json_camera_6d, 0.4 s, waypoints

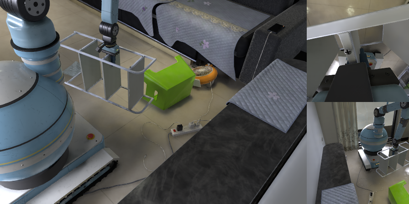R -252 -236 1544, -5 73 68, 88 36 -32, 15. Camera 1384, 4 -73 -68
{"arm": {"position": [-0.252, -0.236, 1.544], "rotation": [0.477, -0.581, 0.659, 0.877, 0.357, -0.320], "gripper": 0.015}}

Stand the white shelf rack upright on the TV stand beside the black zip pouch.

{"arm": {"position": [-0.154, -0.311, 1.434], "rotation": [0.416, -0.609, 0.676, 0.909, 0.286, -0.302], "gripper": 0.000}}
